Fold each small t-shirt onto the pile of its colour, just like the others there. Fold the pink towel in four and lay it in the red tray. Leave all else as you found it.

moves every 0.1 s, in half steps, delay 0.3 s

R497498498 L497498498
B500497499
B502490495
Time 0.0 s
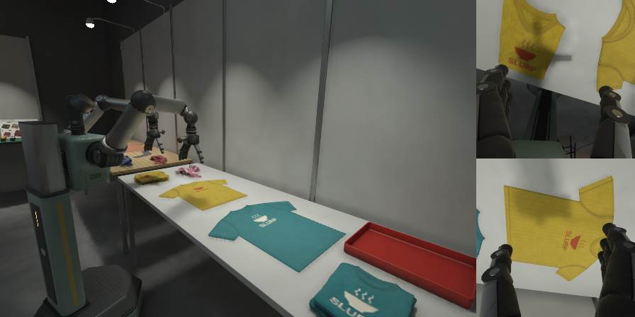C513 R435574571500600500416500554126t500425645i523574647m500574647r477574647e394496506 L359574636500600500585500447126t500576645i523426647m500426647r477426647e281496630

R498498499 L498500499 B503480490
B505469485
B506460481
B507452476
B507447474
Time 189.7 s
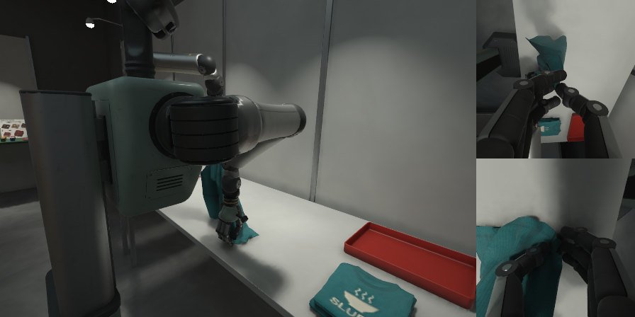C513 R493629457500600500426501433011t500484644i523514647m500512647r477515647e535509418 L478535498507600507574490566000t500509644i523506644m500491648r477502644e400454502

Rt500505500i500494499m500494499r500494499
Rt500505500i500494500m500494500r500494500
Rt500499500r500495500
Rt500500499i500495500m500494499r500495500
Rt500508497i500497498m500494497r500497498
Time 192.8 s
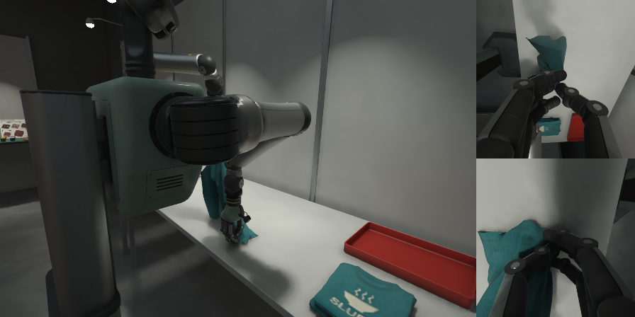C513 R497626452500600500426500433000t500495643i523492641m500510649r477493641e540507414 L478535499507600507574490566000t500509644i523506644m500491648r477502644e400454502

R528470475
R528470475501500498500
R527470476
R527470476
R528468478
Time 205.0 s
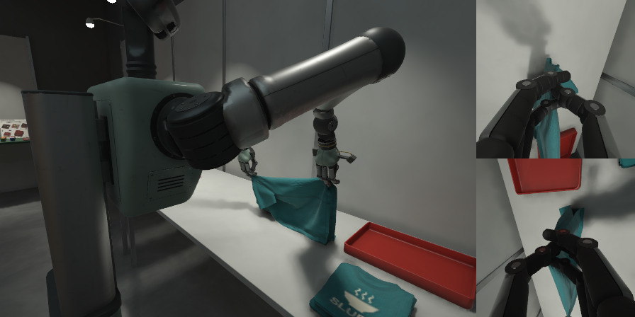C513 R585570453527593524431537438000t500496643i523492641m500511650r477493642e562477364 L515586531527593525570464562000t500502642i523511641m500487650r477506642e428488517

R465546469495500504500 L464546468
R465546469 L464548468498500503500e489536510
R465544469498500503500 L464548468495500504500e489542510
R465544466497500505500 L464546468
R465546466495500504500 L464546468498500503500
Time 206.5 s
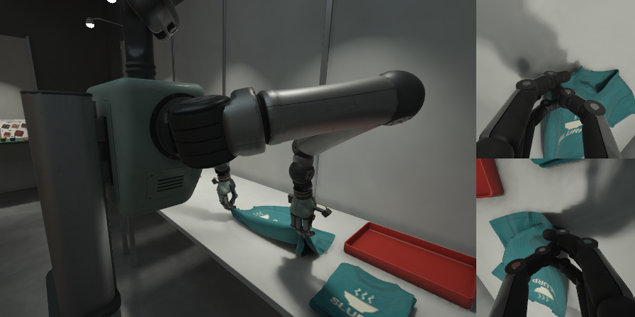C513 R556609427518597516428524435000t500496643i523492641m500511650r477493642e569497359 L489620508518597516572476565000t500502642i523511641m500487650r477506642e420507522

R463542465498500503500e505548492 L482516484498500503500e496520502
R462542467498500503500e503538499 L483516485498500503500e494524501
R462540467496500502500 L487514487496500502500e496518502
R462538467496500502500 L487514490496500502500e501512498
R469530471498500503500 L489510491498500503500e506508499
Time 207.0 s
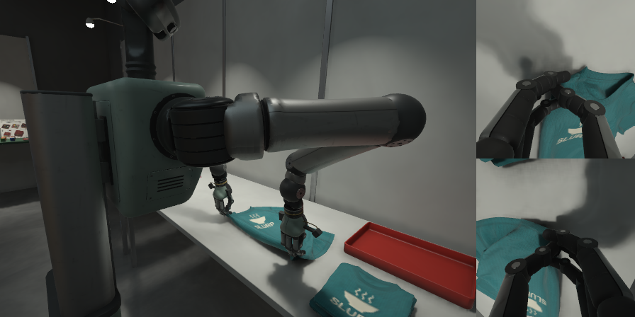C513 R547620419515598514427520435000t500496643i523492641m500511650r477493642e570507358 L485624504515598514573480565000t500502642i523511641m500487650r477506642e420511522

R478518479e501524491 L493506493e504508498
R487510487499500502500e501522491 L496502495499500502500
Re501508498
L498498499
hold
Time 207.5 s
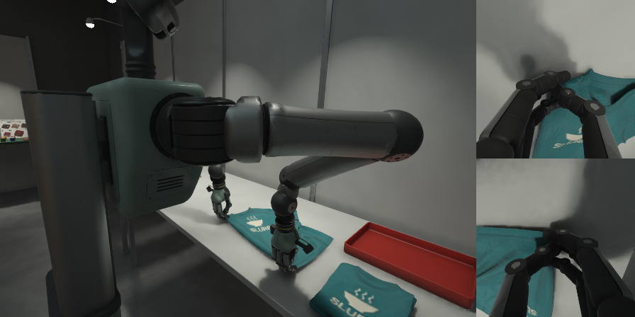C513 R540628413513598512427517434000t500496643i523492641m500511650r477493642e570514357 L483627502513598512573483566000t500502642i523511641m500487650r477506642e419513522

hold
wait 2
R501500498
hold
hold
R498498499
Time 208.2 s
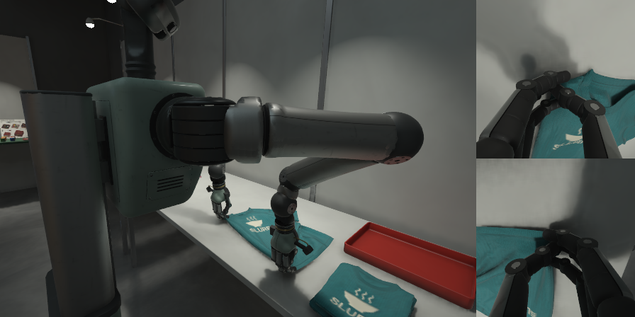C513 R540628413513599511427517434000t500496643i523492641m500511650r477493642e570514357 L483627502513599512574483566000t500502642i523511641m500487650r477506642e419513522

hold
Rt500511493i500503501m500482492r500503501 Lt500491494i500496501m500518492r500498501
R498496499t500497499i500516504m500496496r500516504 Lt500505500i500485504m500505495r500485504
R498496499499500502500t500480502i500525505m500511498r500526505 L499496497499500502500t500522503i500473505m500489497r500477504
Rt500476503i500527504m500514498r500529504 Lt500524504i500471504m500485498r500475504
R499498497t500477503m500515499 L498496499t500523503i500479502m500484500r500483502
R498496496499500502500t500487501i500514501m500511499r500513500 Li500484501r500485501
Rm500506499 L497498498499500502500t500507500
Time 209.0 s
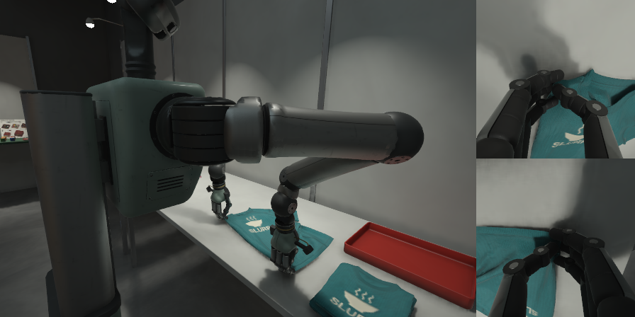C513 R540627413512599511427516434010t500487643i523510645m500515647r477511646e570514357 L483627502512599511574484566010t500512643i523492645m500484647r477491645e420513522

R498496499i500505500 Lt500503500
R498496499499500502500m500501500r500501500 L499496497499500502500
hold
L498496499
hold
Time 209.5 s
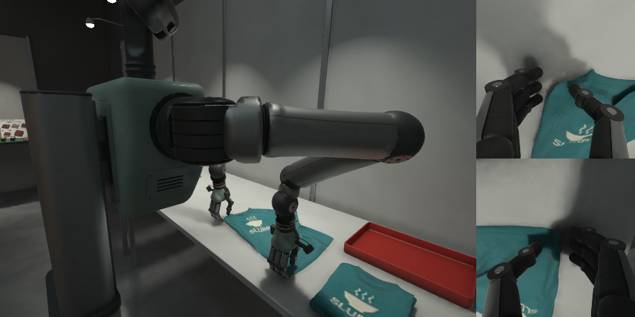C513 R540627412511599510426515434040t500470645i523527647m500528646r477528647e570513356 L483627502511599510574485566040t500529645i523472647m500472647r477472647e420513522

hold
hold
R498484499495502504500 L498486496495500504500
R500468500493502507500 L499472494493500507500
R502460501493500507500 L504462493492502509500
R505458503493500507500 L507458493493506507500
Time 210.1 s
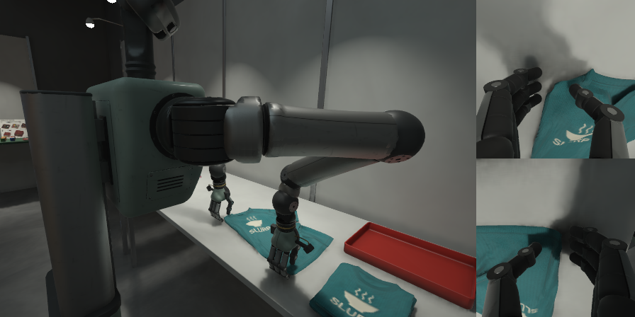C513 R540626412509599508426513434041t500470645i523528647m500528646r477528647e570512357 L482625502509599509574487566040t500529645i523472647m500472647r477472647e420512522

R514458508493500507500 L514458497494510506500
R523462517495500504500 L521464501497510505500
R531466529496500502500 L532468506497510505500
R540472537496500502500 L539470510498512503500
R551476546498500503500 L544476516498512503500
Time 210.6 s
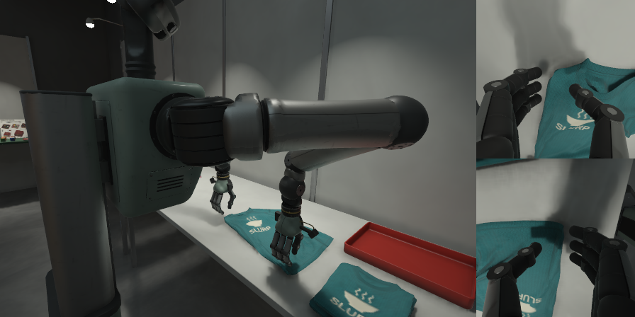C513 R544614416503600502425504434041t500470645i523528647m500528646r477528647e570505356 L486614501503600502579496561040t500529645i523472647m500472647r477472647e423506521

R555482548498500503500 L548482518498510503500e546486486
R549490542498500503500 L544488516498508503500e547490485
R538494533 L535492512499506502500
R520496517 L517496506
L502498501500502500500
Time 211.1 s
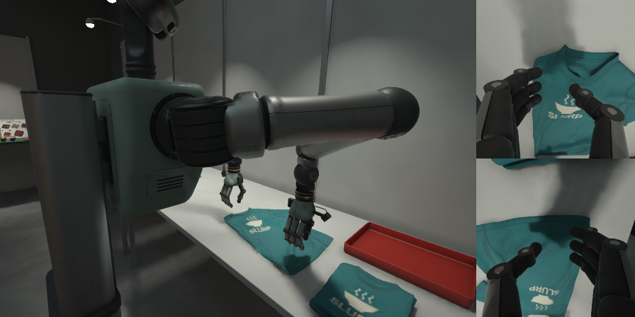C513 R556610427500600500425500434041t500470645i523528647m500528646r477528647e569502363 L498610505500600500584500554040t500529645i523472647m500472647r477472647e434503518

hold
hold
B501500500
B507500500
B519501501
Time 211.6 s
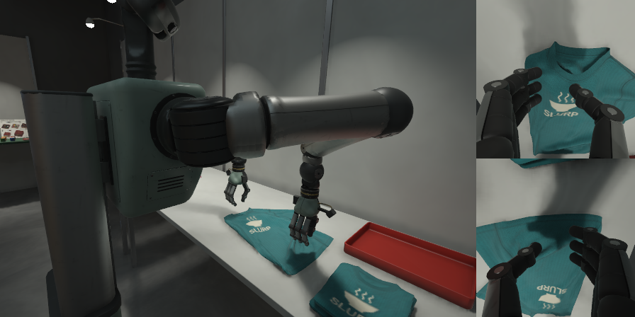C513 R559609429500600500425500434041t500470645i523528647m500528646r477528647e569502364 L500610506499600500585501552040t500529645i523472647m500472647r477472647e436503517

B530502502
B535502502
B533502501
B525501501
B511500501
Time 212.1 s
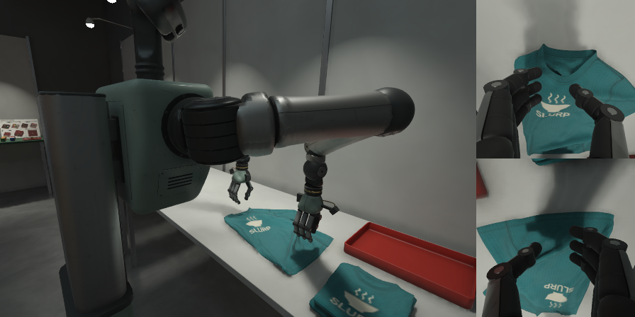C513 R567610437500600500425500433041t500470645i523528647m500528646r477528647e577502373 L507610515499600500585501553040t500529645i523472647m500472647r477472647e444503525

L490490489
hold
hold
hold
hold
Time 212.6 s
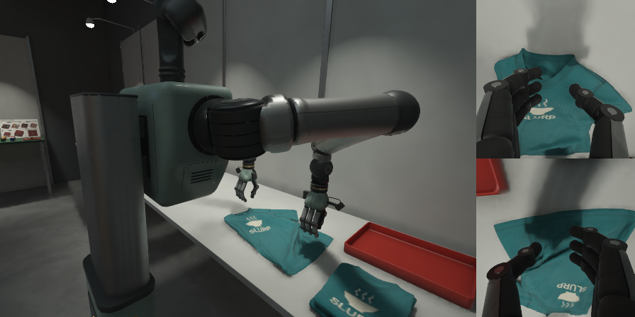C513 R570609441500600500426500433041t500470645i523528647m500528646r477528647e582502377 L511609518500600500585500553040t500529645i523472647m500472647r477472647e447502530

hold
hold
hold
hold
R505504503 L508504503500502500500
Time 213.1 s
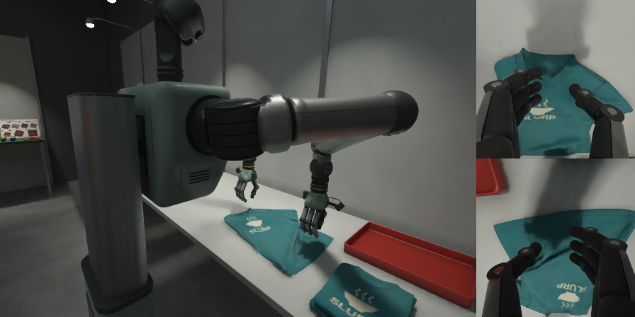C513 R571610442500600500426500433041t500470645i523528647m500528646r477528647e582502377 L512610519499600499585501553040t500529645i523472647m500472647r477472647e448503529

R513512510 L518512504500504500500
R521518515 L529518506500506500500
R525522520 L537522509500510500500
R525524520 L540524511501510498500
R525524520 L540522511501510498500
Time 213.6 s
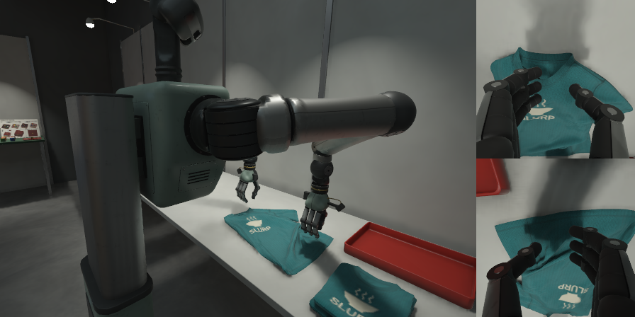C513 R575613445500600500426500433041t500470645i523528647m500528646r477528647e581504379 L516613520499600499587501550040t500529645i523472647m500472647r477472647e451504528

R528522520 L539522510501510498500
R526522519 L539522510501508498500
R521520515 L531518507501506498500
R513512513 L520512506500506500500
R506504506 L510506504
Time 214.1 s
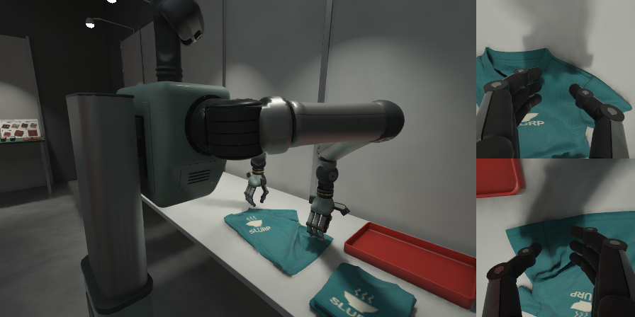C513 R582619450500600499426499433041t500470645i523528647m500528646r477528647e580508385 L528619524500600500591500542040t500529645i523472647m500472647r477472647e462509523

hold
hold
hold
R497506501t500498500i500502500m500501500r500502500 L497504498t500502500i500499500m500499500r500499500
R499514502m500502500 L497514498i500498500m500498500r500498500
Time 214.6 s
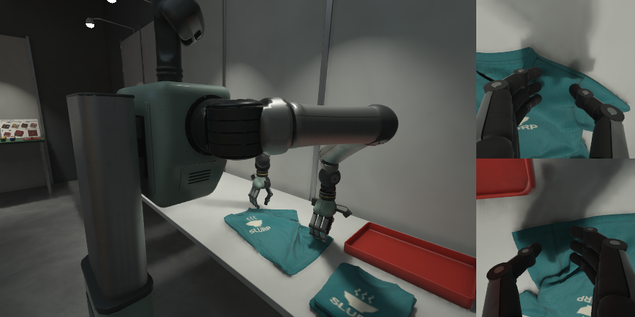C513 R583621452500600500426500433041t500470645i523528647m500528646r477528647e579510387 L530621524500600500592500540040t500529645i523472647m500472647r477472647e465511521

R498524503500502500500 L496524500t500502500
R499528506 L495528497
R498526503 L495524497501500498500
R499518502 L497518498
L497508498
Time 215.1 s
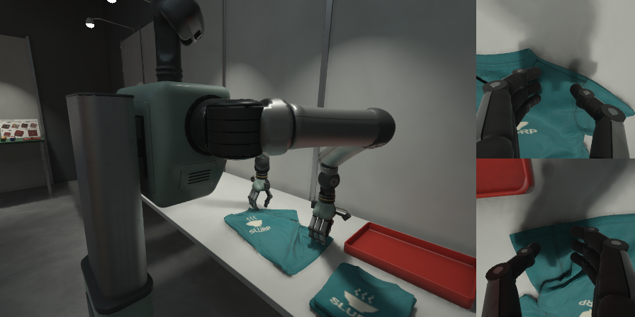C513 R583626453500600500425500434044t500469645i523530647m500530646r477530647e578513389 L529626524500600500592500540043t500531645i523470647m500470647r477470647e466514521

hold
L498498499
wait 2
R498500499
L498500499
R497502498 L498502499
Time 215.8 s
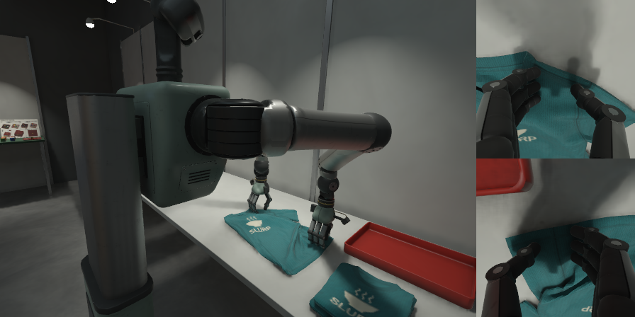C513 R584628453500600500425500434044t500468645i523530647m500530646r477530647e578515390 L529628524500600500592500540044t500531645i523470647m500470647r477470647e466515521

L497502498
R498502499 L497502498
hold
R498502499 L498500499
L498502499
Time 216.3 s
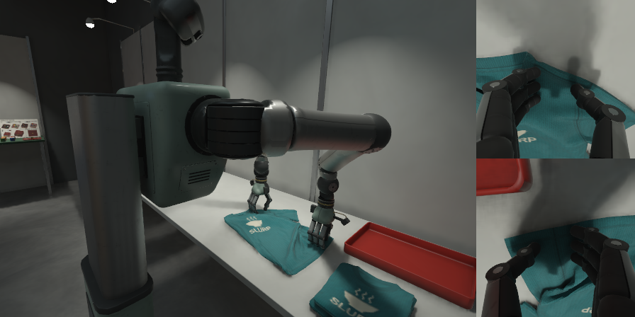C513 R583629453500600500425500434044t500468645i523530647m500530646r477530647e578515390 L529629524500600500592500540044t500531645i523470647m500470647r477470647e466516521

R498500499
R498500499 L498502499
R498502499
R498502499
hold
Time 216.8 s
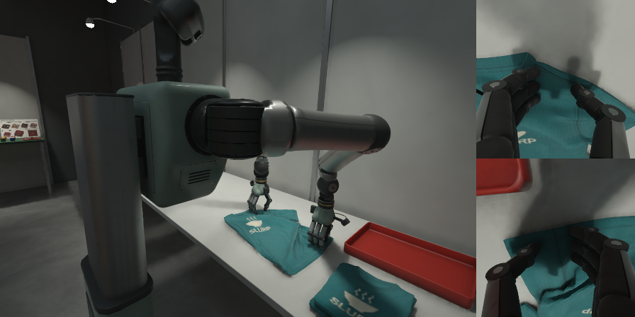C513 R583630453500600500425500434044t500468645i523530647m500530646r477530647e578516391 L529630524500600500592500540044t500531645i523470647m500470647r477470647e466516521

hold
Rt500504500i500496500m500497500r500496500 Lt500496500i500504500m500504500r500504500
R498500499t500505500i500495500m500495500r500495500 Lt500495500i500505500m500506500r500506500
Rt500505500i500495500r500495500 Lt500495500i500505500
Rt500505500i500495500m500496500r500495500 Lt500495500i500505500m500506500r500506500
R498502499t500505500i500495500m500496500r500495500 L498502499t500495500i500505500m500506500r500505500
Rt500505500i500495500m500496500r500495500 Lt500495500i500505500m500506500r500506500
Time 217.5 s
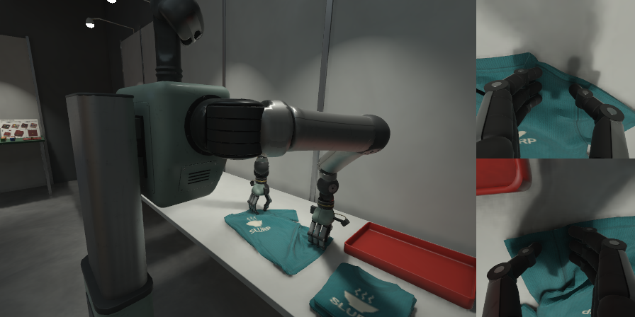C513 R583630453500600500425500434036t500472645i523525647m500526646r477525647e578516391 L529630524500600500592500540035t500527645i523475647m500475647r477475647e466516520

R498500499t500505500i500495500m500496500r500495500 Lt500495500i500505500m500506500r500505500
Rt500505500i500495500m500496500r500495500 Lt500495500i500505500m500506500r500505500
Rt500505500i500495500m500496500r500495500 Lt500495500i500505500m500506500r500505500
Rt500505500i500495500m500496501r500495500 Lt500495500i500505500m500506500r500505500
Rt500505500i500495500m500496501r500495500 Lt500495500i500505500m500506500r500505500
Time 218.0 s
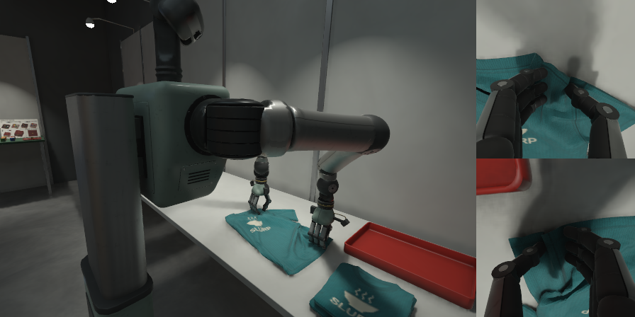C513 R583630453500600500425500434025t500478645i523519647m500521646r477519647e578516391 L529630524500600500592500540022t500521645i523481647m500482647r477482647e466516520

Rt500505500i500495500m500495500r500495500 Lt500495500i500505500m500506500r500505500
Rt500505500i500495500m500494500r500494500 Lt500495500i500505500m500506500r500505500
Rt500505500i500495500m500494500r500494500 Lt500495500i500505500m500506500r500505500
Rt500505500i500495500m500495500r500494500 Lt500495500i500505500m500506500r500505500
Rt500505500i500495500m500494500r500494500 L498500499t500495500i500505500m500506499r500505500
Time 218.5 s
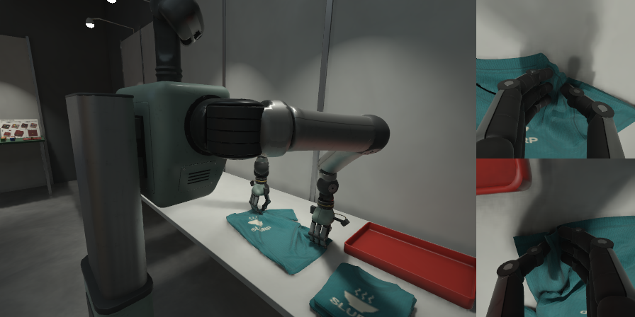C513 R583630453500600500425500434012t500485645i523512647m500514647r477512647e578516391 L529630524500600500592500540008t500515645i523489646m500490647r477489647e466516520

Rt500505500i500494500m500494500r500494500 Lt500494500i500505500m500507499r500505500
Rt500506500i500494500m500493500r500493500 Lt500496499i500505500m500507499r500506500
Rt500502499i500494499m500492499r500494499 Lt500498499i500505500m500503499r500506500
Rt500506498i500497499m500494498r500496498 Lt500492497i500502499m500506498r500503499
R499502497t500516493i500493497m500489496r500491496 Lt500483492i500506496m500510495r500506496
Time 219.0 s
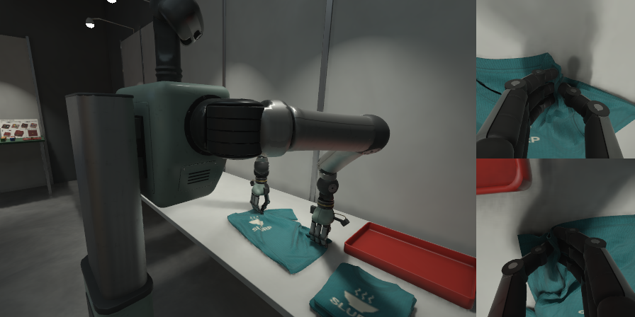C513 R583630453500600500425500434003t500489646i523504647m500509648r477505648e578516391 L529629524500600500592499540002t500513646i523496647m500493648r477496647e466516520

Rt500524488i500490495m500486493r500488494 Lt500475487i500510494m500515493r500510494
Rt500526485i500489494m500484492r500487493 Lt500474486i500510495m500517492r500511494
R499500497t500525486i500493496 Lr500508496
hold
Rt500523487r500490495
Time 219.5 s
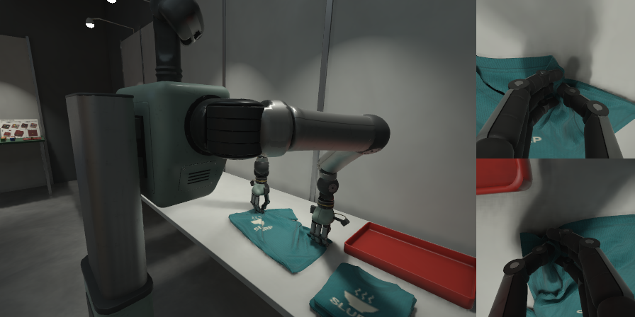C513 R583630453500600500425500434001t500491645i523494643m500510648r477500646e578516391 L529629524500600500592499540000t500509645i523503643m500491648r477503644e466516520

R498500499 L494502499i500502499
hold
L496500500
R498502499
hold
R498500499 L497502498
hold
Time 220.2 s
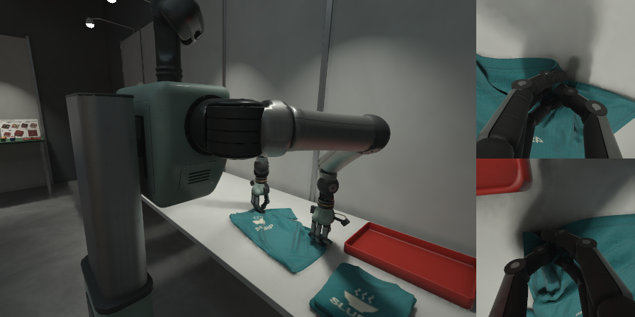C513 R583630453500600500425500434001t500492645i523491641m500511648r477500646e578516391 L529629524500600500592499540000t500507645i523506642m500490649r477506642e466516521

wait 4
L498500499
hold
hold
L497502498
hold
hold
hold
R498492499503500499500 L497496501
R500482500 L496488502501498498500
R502468501502500497500 L495478504502496497500
R501458503502500497500 L495470504502494497500
R502456501502500497500 L494468506502494497500
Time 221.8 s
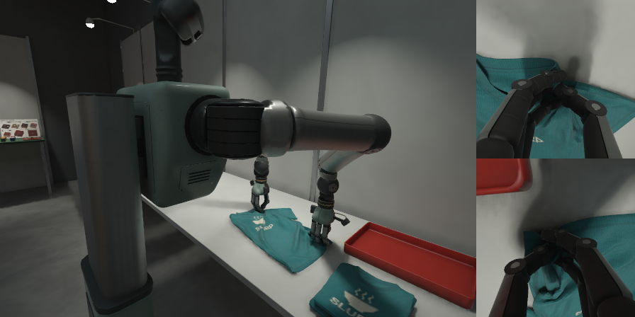C513 R584628453500600501425501434001t500493645i523491641m500511648r477499645e578515390 L529628524501600501591499541000t500506644i523506642m500489649r477506642e465515521

R503456502502500497500 L494470506501494498500
R503458502502500497500 L496468507501494498500
R503456502 L496468507504494498500
R502456501504500498500 L496470507504494498500
R501458503 L497470505502496497500t500482489
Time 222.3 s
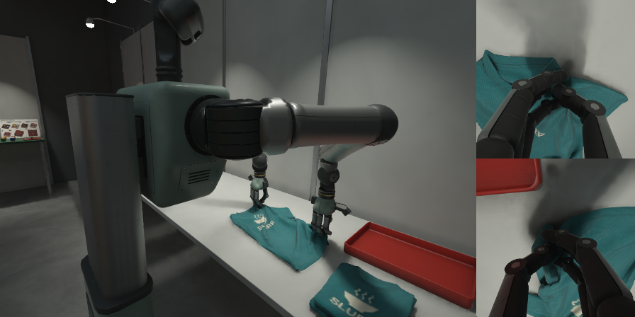C513 R585616454504600503425505434001t500493645i523491641m500512648r477499645e579508387 L528620526503600503589496546000t500504643i523506642m500488650r477507642e461511524

R500468500501500498500 L495476504501496498500
R502476501501500498500 L494484501
R500486500 L497490501500498500500
hold
hold
